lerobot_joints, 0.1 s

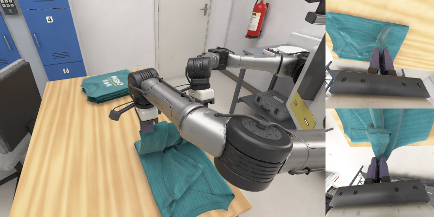R joints 87 7 -76 92 99 -91 50, 448 99 199, -17 23 -96, 56 -78 -29, 5. L joints 105 34 -103 78 103 -88 77, 621 223 200, 0 0 -100, 58 -81 0, 8. Torso joints 220. Base. Camera 448 670 622, 21 -79 -58, -97 -26 0
{"right_j1.pos": 87.3, "right_j2.pos": 7.5, "right_j3.pos": -75.8, "right_j4.pos": 92.2, "right_j5.pos": 99.1, "right_j6.pos": -91.3, "right_j7.pos": 50.0, "right_grip.pos": 5, "left_j1.pos": 104.9, "left_j2.pos": 34.1, "left_j3.pos": -102.9, "left_j4.pos": 77.7, "left_j5.pos": 103.0, "left_j6.pos": -88.2, "left_j7.pos": 77.5, "left_grip.pos": 9, "t1.pos": 220.0, "forward.pos": 0.0, "left.pos": 0.0, "turn_left.pos": 0.0}

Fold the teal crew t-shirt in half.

{"right_j1.pos": 87.0, "right_j2.pos": 5.1, "right_j3.pos": -78.1, "right_j4.pos": 92.9, "right_j5.pos": 96.5, "right_j6.pos": -90.8, "right_j7.pos": 52.5, "right_grip.pos": 0, "left_j1.pos": 103.7, "left_j2.pos": 37.7, "left_j3.pos": -103.0, "left_j4.pos": 81.9, "left_j5.pos": 101.5, "left_j6.pos": -85.8, "left_j7.pos": 78.1, "left_grip.pos": 7, "t1.pos": 220.0, "forward.pos": 0.0, "left.pos": 0.1, "turn_left.pos": 0.0}
